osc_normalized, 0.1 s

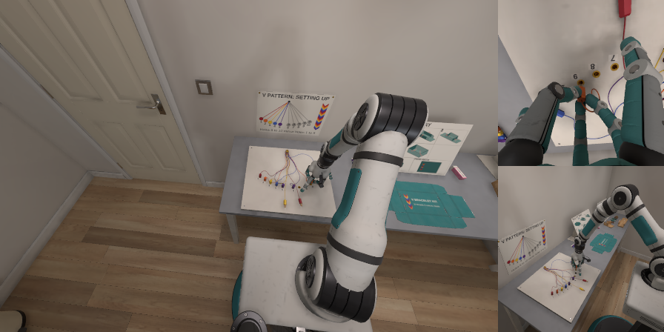R 561 -103 867, 4 1 -100, 86 50 4, 9, tips 0 -12 145, 89 -29 145, 9 11 146, -8 10 146, -94 -31 143. Base. Camera 16 193 1703, 58 6 -81, 10 -100 0

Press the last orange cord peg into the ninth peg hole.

[-0.001, -0.001, -0.022, 0.000, 0.000, 0.000, 1.00, 0.000, 0.000, 0.000, 0.000, 0.000, 0.000, 0.000, 0.000, 0.000, 0.000, 0.000, 0.000, 0.000, 0.000, 0.000, 0.000, 0.000, 0.000]
